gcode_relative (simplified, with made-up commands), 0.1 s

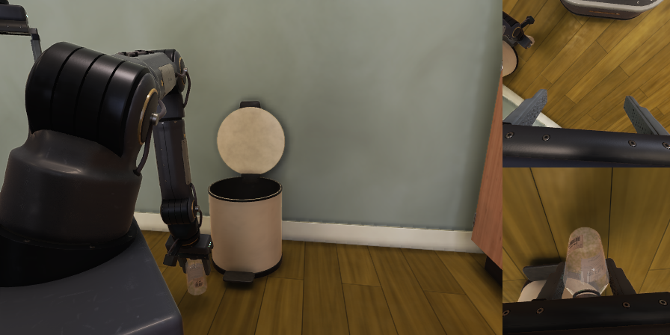R 394 -407 97, 26 -22 -94, 64 77 0, 53. L 441 -64 622, 0 0 -100, 0 100 0, 110. Camera -346 -179 588, 85 -47 -26, -49 -87 -2

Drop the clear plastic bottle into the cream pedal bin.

T1 G91 G1 X-0.4 Y-0.4 Z10.1 A0.0 B0.0 C0.0 S50.3
